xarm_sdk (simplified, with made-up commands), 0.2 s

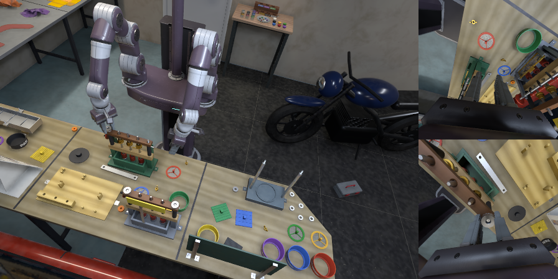R 368 -192 239, 0 1 -100, 85 -52 0, 29. L 378 125 241, 7 -25 -97, 97 26 0, 30. Base. Camera 1014 337 1132, -64 -6 -77, -25 96 13
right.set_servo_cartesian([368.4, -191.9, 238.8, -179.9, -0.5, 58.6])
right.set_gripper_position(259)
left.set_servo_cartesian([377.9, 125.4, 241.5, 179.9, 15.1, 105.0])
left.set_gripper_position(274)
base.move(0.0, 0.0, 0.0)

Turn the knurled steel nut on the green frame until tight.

right.set_servo_cartesian([368.7, -192.4, 239.3, -179.9, -0.5, 31.6])
right.set_gripper_position(0)
left.set_servo_cartesian([377.7, 125.1, 241.6, 179.9, 15.1, 105.0])
